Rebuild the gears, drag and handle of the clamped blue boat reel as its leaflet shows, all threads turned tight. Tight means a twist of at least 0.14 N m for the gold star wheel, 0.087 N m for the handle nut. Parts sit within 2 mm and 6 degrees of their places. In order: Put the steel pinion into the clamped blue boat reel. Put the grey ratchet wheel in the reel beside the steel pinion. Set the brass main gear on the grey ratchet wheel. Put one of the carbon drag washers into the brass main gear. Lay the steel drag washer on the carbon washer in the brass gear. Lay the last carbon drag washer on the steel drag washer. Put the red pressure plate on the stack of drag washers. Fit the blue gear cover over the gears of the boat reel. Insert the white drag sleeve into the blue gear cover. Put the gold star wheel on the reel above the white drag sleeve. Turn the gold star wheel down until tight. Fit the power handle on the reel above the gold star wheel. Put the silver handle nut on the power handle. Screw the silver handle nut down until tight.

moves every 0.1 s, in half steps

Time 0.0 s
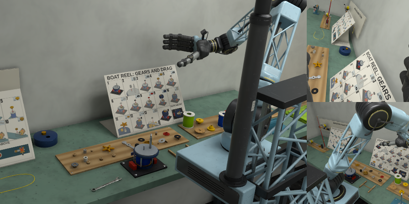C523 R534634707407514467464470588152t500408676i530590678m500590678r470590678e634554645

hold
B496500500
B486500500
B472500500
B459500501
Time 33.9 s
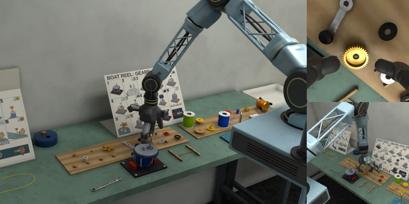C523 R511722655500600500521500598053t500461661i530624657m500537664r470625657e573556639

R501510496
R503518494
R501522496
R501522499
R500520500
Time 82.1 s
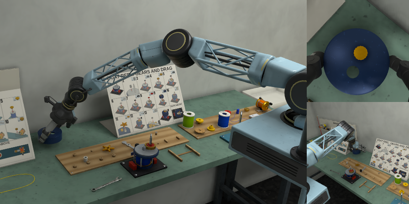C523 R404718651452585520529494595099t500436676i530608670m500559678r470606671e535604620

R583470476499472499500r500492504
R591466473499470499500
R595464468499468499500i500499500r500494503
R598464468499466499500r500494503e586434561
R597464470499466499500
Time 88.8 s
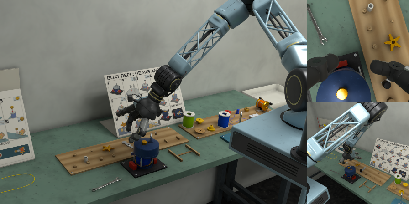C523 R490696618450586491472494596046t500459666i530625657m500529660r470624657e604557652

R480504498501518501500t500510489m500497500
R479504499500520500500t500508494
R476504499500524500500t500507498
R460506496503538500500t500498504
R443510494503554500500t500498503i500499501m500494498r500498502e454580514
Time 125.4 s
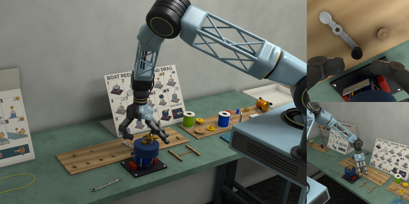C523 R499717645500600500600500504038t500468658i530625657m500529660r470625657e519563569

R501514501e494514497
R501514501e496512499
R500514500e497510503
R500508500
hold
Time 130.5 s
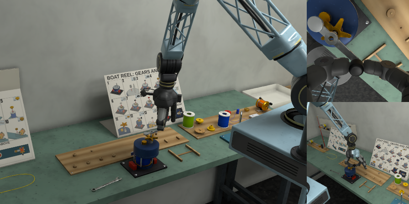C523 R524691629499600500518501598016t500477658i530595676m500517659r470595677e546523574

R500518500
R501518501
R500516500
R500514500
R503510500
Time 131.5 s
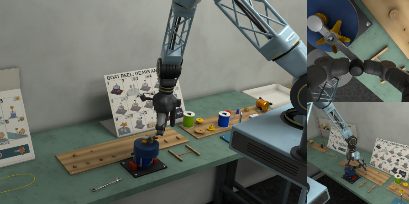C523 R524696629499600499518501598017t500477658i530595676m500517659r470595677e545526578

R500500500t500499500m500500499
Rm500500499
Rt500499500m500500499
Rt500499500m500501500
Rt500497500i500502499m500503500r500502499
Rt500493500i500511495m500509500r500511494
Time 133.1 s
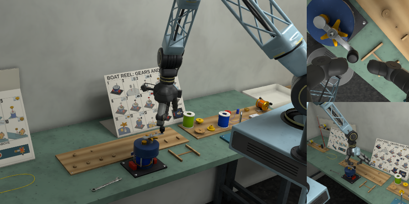C523 R524685632498600500522501597026t500474657i530624657m500523660r470625657e549520573

R494526579500532497500t500503500m500496500e464550532
R492554591500536497500e458570554
R494562592500536500500t500503500e461576559
R496562589501534501500t500500499i500499501m500498499r500499501
R496564586501534501500t500504498i500495504m500492497r500495505
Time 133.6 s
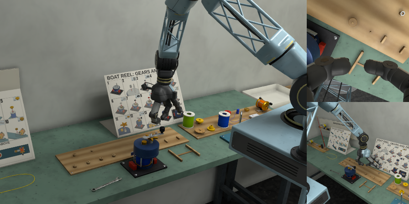C523 R522697655500600499551501586019t500477658i530625657m500519660r470625657e538538585

R495564588500534500500t500501500i500500499m500500501r500501500
R495564588500534500500t500502499i500499501m500497499r500499501
R495562588503536500500t500500501i500503497m500504502r500502498
R496562584503534500500
R495556570501526501500r500503497
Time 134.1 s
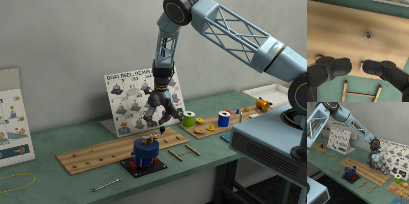C523 R521713676501600499574500567015t500479657i530623658m500517659r470622659e532561601

R496550551501520501500
R500540527e492546517
R499532510501504501500r500504496e493528505
R499518501e499512504
hold
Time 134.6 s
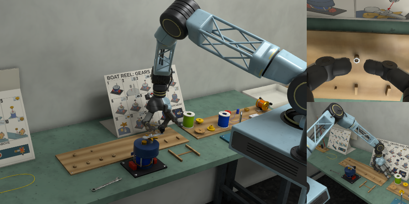C523 R520725685500600499582500557017t500478658i530624657m500519660r470622659e531573606

hold
hold
hold
hold
R500506500
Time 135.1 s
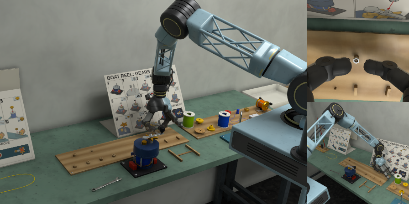C523 R520725685500600499582500557017t500478658i530624657m500519660r470622659e531573606

R499512499500498500500
R499514499
R500512500t500502500m500498500r500503498
Rt500505500m500495500
R500502500
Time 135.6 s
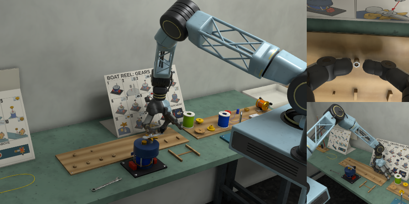C523 R520727685500600499582500558012t500481658i530624657m500516660r470624658e531575607

Rt500504500m500495500
Rt500504500m500495500
Rm500495500
R500500500t500504500m500495500
Rt500499500m500499500
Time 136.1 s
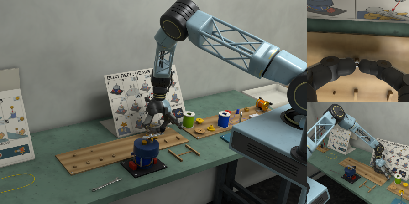C523 R520727685500600499582500558003t500485658i530624657m500511661r470625657e531575607

Rt500501499i500499501m500497498r500498502
Rt500502498i500496503m500495497r500493506
R500498500i500494505
R500480500t500504498i500493505m500495497r500492506
R500460500i500493505m500494497r500492506
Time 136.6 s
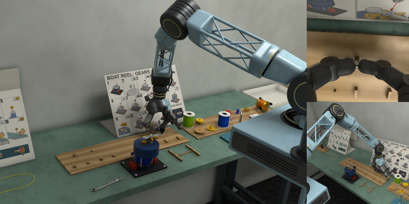C523 R520725685500600499582500558003t500484658i530618662m500510660r470617663e531573607

R500440500i500492506r500492506
R500430497500498500500i500493505r500492505
R498424490500488500500i500493505r500492505
R498428479501476499500i500493505r500492505
R496436461501456499500i500493504r500492505e510436463
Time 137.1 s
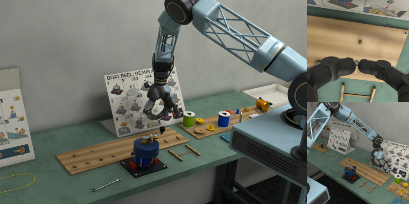C523 R520706682500600501573500568003t500484658i530608669m500510660r470605671e534559601

R495446444499438499500i500493504r500492505e514434464
R492458432499428499500i500492504r500494503
R492470430500424500500
R493478428500424500500i500495503
R493478428499422499500i500496503r500497501
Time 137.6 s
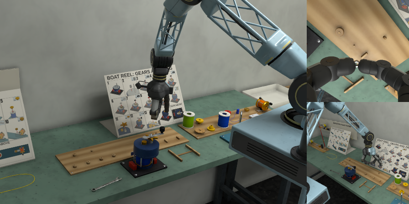C523 R518697665500600501520499598003t500484658i530599673m500510660r470597675e540541593

R493476428499422499500
R492476430499422499500i500496502
R493478428499424499500
R493478428499424499500e526458481
R493478428499422499500e526460481
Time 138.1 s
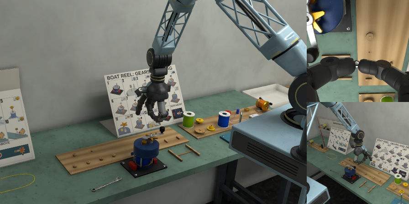C523 R516691646500600501449499586003t500484658i530594676m500510660r470595676e548527587

R493476428497422500500e528462482
R492476430499424501500
R492480430500424500500
R493494434499428499500
R494510442499438499500
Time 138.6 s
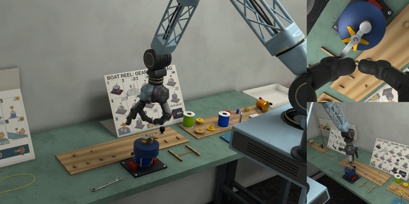C523 R513686627500600500405500531003t500484658i530594676m500510660r470595676e555518583

R496526466499462499500
R499530486500486500500
R500520497499498501500
hold
hold
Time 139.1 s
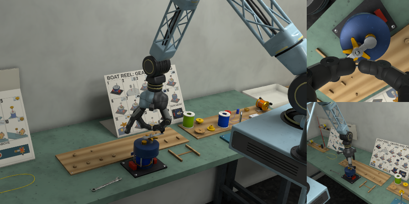C523 R513691622500600500401500513003t500484658i530594676m500510660r470595676e553521585

hold
hold
R497508494
R495516487
R495518490
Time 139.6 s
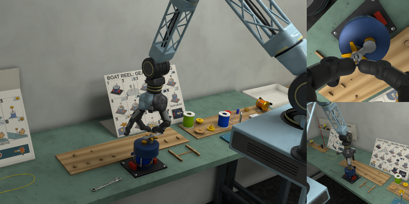C523 R512693621500600500401500514003t500484658i530594676m500510660r470595676e552522585

R498516496
R501514501
R501514501500508500500
R500508500500550500500
R499504499500594500500
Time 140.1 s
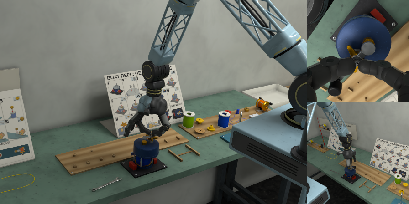C523 R512696621500600500407500538003t500484658i530594676m500510660r470595676e550524584

R500504497500614500500
R500504497501616499500e462514441
R500504497500612497500
R500504497500610500500
R498502496500608500500e467518445
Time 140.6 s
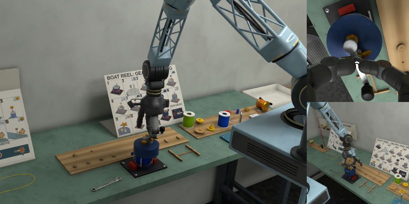C523 R512696621500600500477500597003t500485658i530594676m500511660r470595676e541527571

R498502496500606500500
R498502496500586500500
R498502496500544500500
hold
hold
Rm500494498
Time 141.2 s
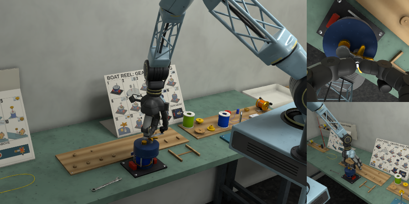C523 R513696621500600500535500594003t500486658i530594676m500512660r470595676e537530563

Rt500501499m500498499
Rt500499500m500500501
Rm500501500
Rt500498500m500501500
Rt500498500m500501500
Rt500497500m500502500
R499502499t500498500
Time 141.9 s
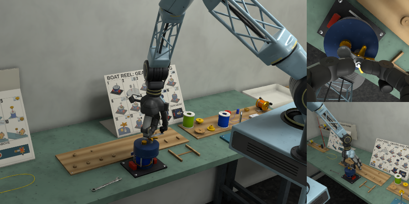C523 R512696620500600500535500594007t500484657i530594676m500514660r470595676e536530563

R500502500500496500500
R503500500500462500500m500501500
R504498501500422500500
R504498501500400500500
R503498503500394500500i500504498r500504498e529484546
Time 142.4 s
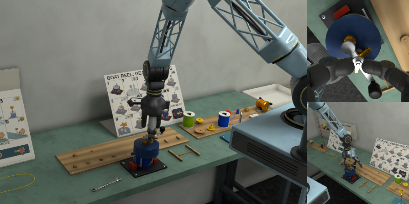C523 R513696620500600500486500599010t500483657i530594676m500516660r470595676e541527570

R501498501500392500500i500515492r500516492
R500500500500390500500i500520489r500520489
R500500500499386501500i500520488r500521486
R503500500499384501500i500516488r500514489
R501498501500402500500t500502501i500512490m500497500r500511491
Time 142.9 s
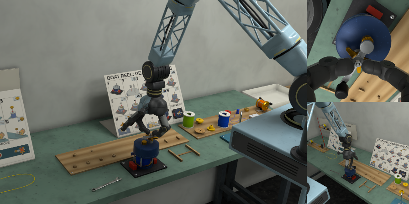C523 R513697620500600500407500536010t500483657i530617663m500516660r470618662e549524583

R500500500500446500500t500504501m500495500
Rt500505500i500504497
Rt500505500m500498500
Rt500500499m500498499
Rt500502498i500496503m500495497r500498502
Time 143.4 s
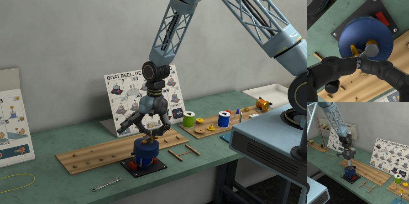C523 R513696620500600500401500513004t500486659i530625657m500513661r470625657e551524586

R500502500500520500500i500495504m500494497r500496503
R500500500500566500500i500494505r500495504e478506468
R500500500499602499500t500503498i500494505m500494497r500496503
R501500499499614499500i500494505m500493497r500493505
R501500499500614500500t500504498i500493505m500492496r500492506
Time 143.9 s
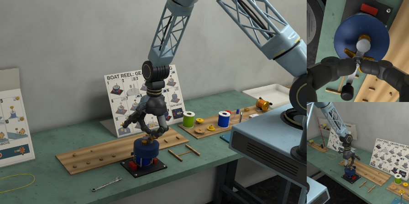C523 R513696621500600499429501570004t500485658i530617664m500513660r470619662e546525579

R501500499501610499500i500494504r500492506
R501500499501608499500t500505497i500495503m500491495r500493505e464518442
R501502499501606499500i500495503m500490495r500494504
R501502499500602500500i500496503
R501500499500574500500t500502499i500499501m500495498r500500499
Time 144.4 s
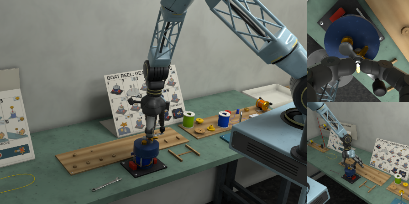C523 R513696621500600500523500597004t500486658i530609669m500513660r470608669e538529565

R501500499500534500500t500499500i500503498m500500501r500503498
R501500499501480499500i500503498m500501500
R501500499501428499500e516490523
R500500500500400500500t500498500m500502500
R501500501499394501500t500498500m500502500
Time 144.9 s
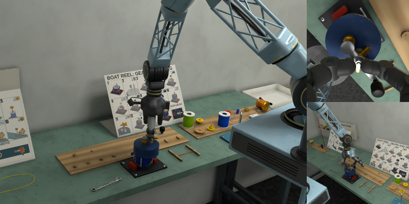C523 R513696620500600500494500600006t500485658i530611667m500514660r470611667e540528568

R501500501499392501500t500498500
R500500500500390500500i500506495r500506495e526488546
R500498500500388500500i500510493r500510493
R500500500500384500500i500511492r500511492
R501500501499394501500t500502500i500509493m500497500r500509493
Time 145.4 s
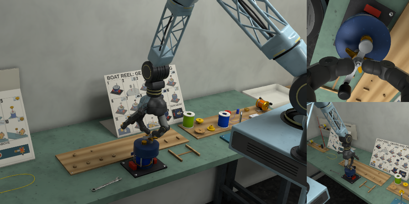C523 R513696620501600500410500544010t500483658i530621660m500516660r470621660e548524581

R501500501499432501500t500505500m500495499
R500500500500484500500i500502498m500495500r500502498
R499500499500548500500t500504500m500499500
R501500499500598500500t500499500m500499499e471508454
R500502500500616500500t500503497i500497502m500493496r500497502
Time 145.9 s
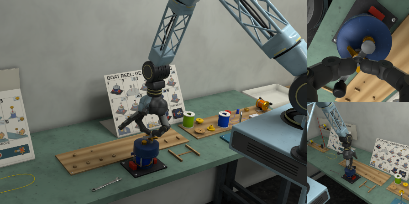C523 R513696620500600500408500539004t500486658i530624657m500513661r470625657e548524581

R499502499500614500500t500502498i500494505m500494497r500494505
R500500500500610500500i500493506r500493506
R500500500500608500500i500494505r500494505
R501500499501606499500t500504498i500493505m500494497r500493505
R501500499501604499500i500494504m500493497r500494504e465522443
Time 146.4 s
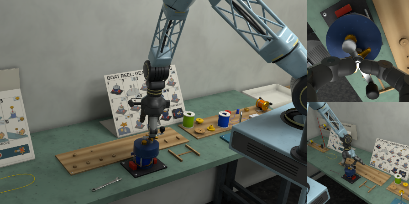C523 R513696621500600500499500600003t500486658i530616664m500512660r470616664e540528568

R500500500500582500500t500502499i500499501m500496498r500499501
R500500500500544500500t500499500i500504497m500499500r500504497
R500500500500514500500m500501500
R500500500500502500500t500498500r500503498
Rm500502500
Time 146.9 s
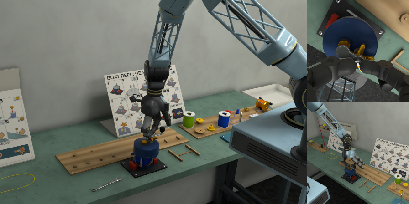C523 R513696621500600500539500592004t500485658i530617663m500513660r470617663e536530562

R500500500t500498500m500502500
Rt500498500i500502499m500502500r500501499
R500500500500476500500i500504497r500504497
R501500499500436500500i500505496r500505496
R501500501500406500500r500505496e524484539
R501500501500394500500i500503497
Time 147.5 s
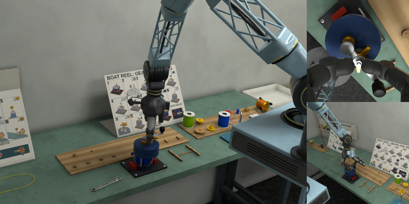C523 R513697620500600500508500600009t500483658i530622660m500515660r470622659e539528568

R500498500500392500500i500502498
R501498501500390500500r500501499
R503500500499388501500
R501500501499386501500
R500500500500390500500t500501500m500499500e527492544
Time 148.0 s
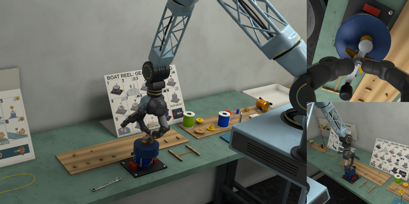C523 R513697620500600500412500547009t500483658i530624657m500515660r470623658e548524582

R500500500500424500500t500505500m500495500
hold
R500500500500536500500m500498500
R500500500500592500500t500500499m500498499
R501502499500614500500t500502498i500497503m500494497r500499500e467510450
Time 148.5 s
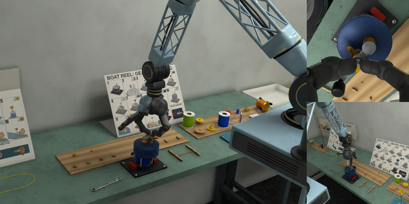C523 R513696620500600500411500545004t500486658i530624657m500513661r470623659e548524582

R500502500500616500500i500494505r500498502
R503502500500612500500i500493506r500498502
R501500499500610500500t500503499i500496503r500499500
R501500499500608500500t500503498i500495504m500494497r500499501e467520445
R501502499500604500500i500495504m500493497r500498502
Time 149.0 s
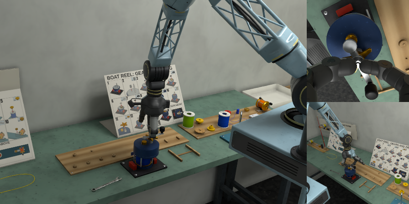C523 R513696621500600500485500599003t500486658i530618663m500512660r470619662e539528568

R501502499500588500500t500502499i500497502m500496498
R500500500500552500500t500501500i500502499m500499500r500499500
R501500499500504500500t500499500i500504497m500501500r500501499
R501500499501448499500
R500500500500410500500t500498500i500501499m500502500
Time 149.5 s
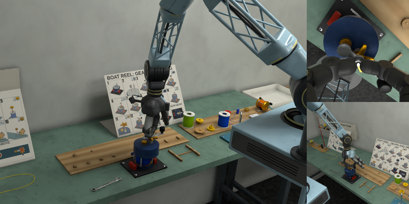C523 R513696620500600500521500598005t500486658i530618663m500514660r470619662e537529564

R500500500500394500500t500498500
R500500500500392500500t500498500m500502500e529486546
R500500500500390500500t500498500i500502498m500501500r500502499
R500500500500388500500
R503498503500386500500i500502498
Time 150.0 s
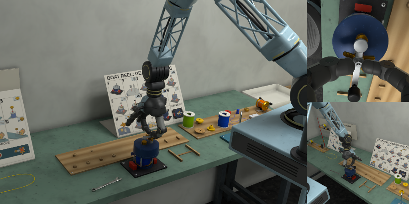C523 R513697620500600500435500576009t500484658i530619662m500515660r470621661e545525577

R503500500499386501500t500501500i500506495m500499500r500504496
R500500500499416501500t500504500m500496500
R500500503500462500500t500505500m500495500
R500500500499524499500m500499500e488502483
R501500499499582499500t500501500m500501500
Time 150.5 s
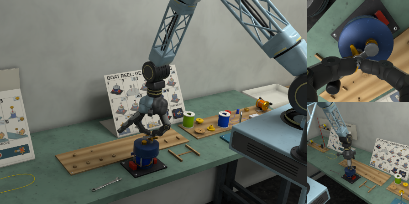C523 R513697621500600500403500523004t500486658i530625657m500514661r470620661e549524584

R499502499500610500500t500501498i500499501m500494497r500503497
R500502500500616500500t500501498i500495504r500501499
R500500500500614500500t500502498i500494505
R501502499501610499500i500493505r500500499
R501502499501606499500i500493505m500495498r500500499e465518443
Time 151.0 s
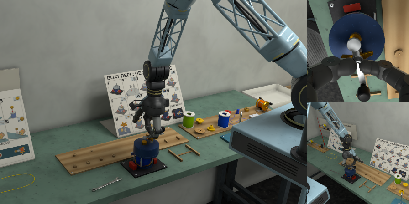C523 R513697621500600500472500596003t500486657i530619661m500512660r470618663e541527571

R501500499500604500500t500503498i500493505m500494497r500499500
R501500499500594500500t500503499i500497502m500495498
R500500500500560500500t500501500i500502499m500499500
R500500500500514500500t500499500i500504497m500501500
R500500500500458500500e506494511
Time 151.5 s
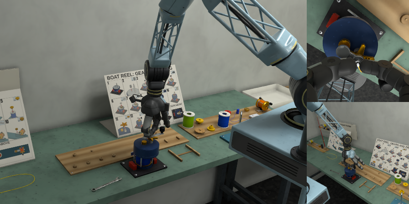C523 R513696620500600500536500593003t500486658i530616664m500513660r470611668e536530563

R501502499500416500500t500498500m500502500
R501500499500396500500t500498500r500506496
R500500500500392500500t500498500m500502500
R500500500500390500500
R500500500500388500500
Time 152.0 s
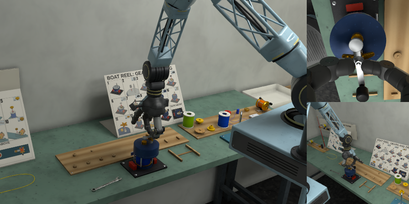C523 R513697620500600500447500585008t500484658i530618662m500515660r470614666e543526574

R501498501500386500500t500499500i500503498r500505496
R501498501499386501500i500505496r500507494
R501500501499408501500t500504500i500507495m500497500r500509492
R501500501500450500500t500505500m500495500r500508493
R500500500500510500500e493502490
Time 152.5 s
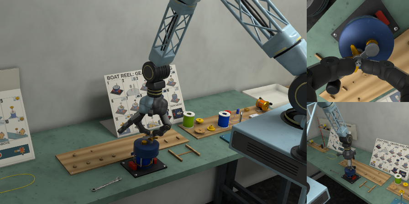C523 R513697621500600500401500514005t500486658i530624657m500514660r470620662e550524585

R500500497500572500500t500504500m500501500
R500502497500608500500t500501499i500499501m500497498r500503497
R500502500500616500500t500504497i500496504m500491495r500499501
R499502501500614500500t500507495i500493506m500485492r500495504
R500502500500610500500t500508495i500491507m500485492r500492506
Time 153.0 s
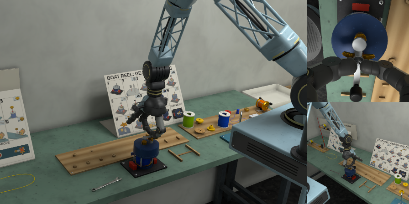C523 R513697620500600500449500586003t500487658i530621660m500513659r470620661e543526574

R500500500500608500500i500490508m500485492r500491507e467520445
R500502500500606500500t500509494i500493505r500492506
R500502500501598499500t500507496m500488494
R500500500501566499500t500503498i500502499m500495498r500500499
R500500500500530500500t500499500m500501500r500505496
